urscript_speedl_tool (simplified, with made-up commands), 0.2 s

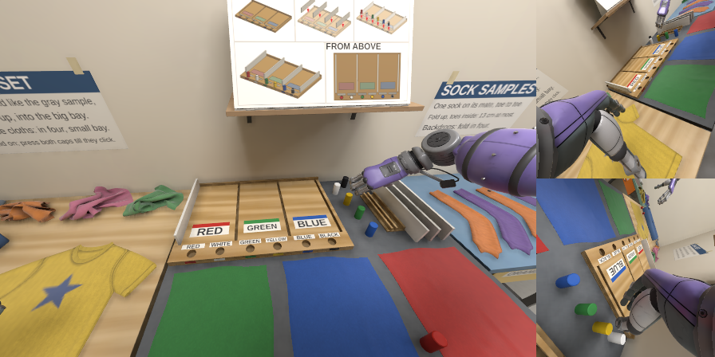R 310 375 451, -7 86 51, -97 7 -25, 22, tips 15 29 124, 21 65 125, 4 65 126, -12 66 122. L -407 291 40, 0 100 0, -38 0 -93, 96, tips 15 12 123, 21 -106 124, 4 -106 125, -13 -107 122. Base. Head -28 36. Camera 494, 0 59 81, 100 0 0

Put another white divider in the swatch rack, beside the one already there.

right: speedl(in_tool([0.000, 0.000, 0.000, 0.00, 0.00, 0.00]), a=5)
right: rq_move(197)
right: set_thumb([0.000, 0.000, 0.000])
right: set_index([0.000, 0.000, 0.000])
right: set_middle([0.000, 0.000, 0.000])
right: set_ring([0.000, 0.000, 0.000])
left: speedl(in_tool([0.000, 0.000, 0.000, 0.00, 0.00, 0.00]), a=5)
left: rq_move(0)
left: set_thumb([0.000, 0.000, 0.000])
left: set_index([0.000, 0.000, 0.000])
left: set_middle([0.000, 0.000, 0.000])
left: set_ring([0.000, 0.000, 0.000])
set_base([-0.004, -0.010, 0.00])
set_head([0.00, 0.00])
